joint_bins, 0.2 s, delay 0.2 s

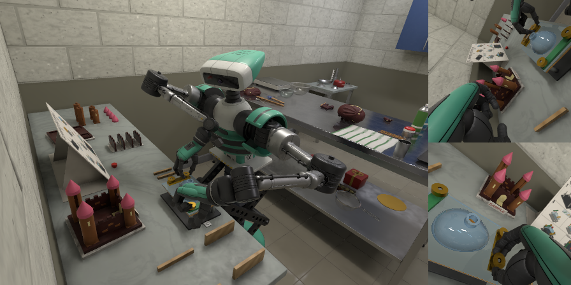R joints 125 7 -101 126 76 -92 127, 332 68 89, 0 -1 -100, 99 -13 0, 20, tips 11 30 123, 24 63 125, 5 67 125, -10 40 59, -21 40 53. L joints 101 82 -78 89 132 -74 -87, 519 366 187, 39 -13 -91, -4 99 -16, 16, tips 17 -26 107, 17 -69 108, 6 -44 74, -10 -40 66, -21 -39 60. Torso joints 206. Base. Camera 771 787 658, -55 -70 -45, -80 59 7

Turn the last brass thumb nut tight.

128 118 128 116 140 117 151 10 129 128 128 128 128 128 128 128 128 127 129 128 128 129 127 128 128 128 128 128 128 128 41 128 128 128 128 128 128 128 128 128 128 128 128 128 128 128 129 128 128 128
